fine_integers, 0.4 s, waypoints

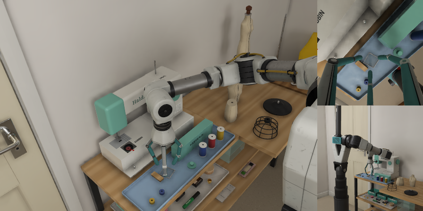R 483 -5 777, 0 0 -100, -97 -22 0, 57, tips 0 -35 199, 30 17 199, -30 17 199. Base. Camera -27 497 1592, 58 -56 -59, -72 -69 -6
48259,-497,77747,-24562,19587,-9,5665,0,-3498,19943,3010,1745,19941,-2976,1728,19947,0,0,0

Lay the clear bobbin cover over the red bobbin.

48170,-460,75663,-24562,19572,-9,5673,0,-3458,19939,2971,1742,19943,-2961,1720,19940,-10,-10,-4
